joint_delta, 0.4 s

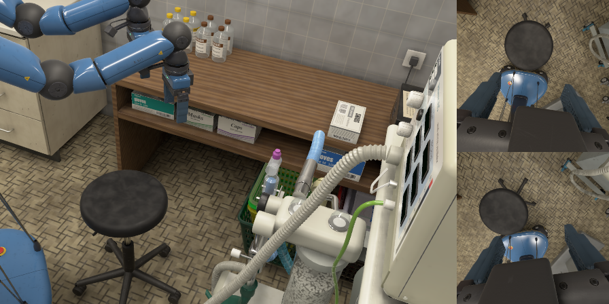R joints 0 47 63 0 -111 0, 682 -216 1083, 0 0 -100, 0 -100 0, 94. L joints -23 50 65 0 -115 23, 638 -20 1121, 0 0 -100, 0 -100 0, 94. Torso joints 785. Camera 294 -1255 1849, 38 67 -64, 90 -42 9

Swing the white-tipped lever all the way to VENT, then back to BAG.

R500500499500501500500 L500501499500501501500
